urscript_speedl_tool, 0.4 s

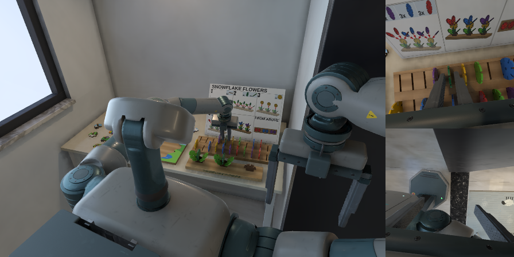R 206 424 346, 0 100 0, 90 0 -44, 128. L 140 790 1126, 10 94 32, 95 0 -30, 22. Base. Camera 845, -3 54 84, 100 5 0

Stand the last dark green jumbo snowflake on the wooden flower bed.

speedl(in_tool([0.000, 0.000, 0.000, 0.00, 0.00, 0.00]), a=5) # right
rq_move(0) # right
speedl(in_tool([-0.002, 0.001, 0.008, 0.00, 0.00, 0.00]), a=5) # left
rq_move(210) # left
set_base([0.000, 0.000, 0.000])
